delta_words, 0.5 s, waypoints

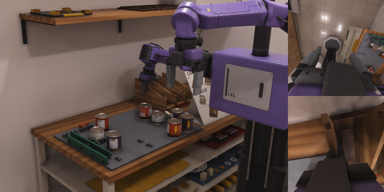R 9 638 2016, -17 97 17, 71 0 70, 13. L 126 311 1028, 0 100 0, -70 0 72, 94. Base. Camera 1599, 0 31 95, 100 -1 0

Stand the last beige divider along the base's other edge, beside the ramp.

R down 8 tipnear 1 tipright 1 close 13 L right 1 near 1 tipaway 0 B500500500
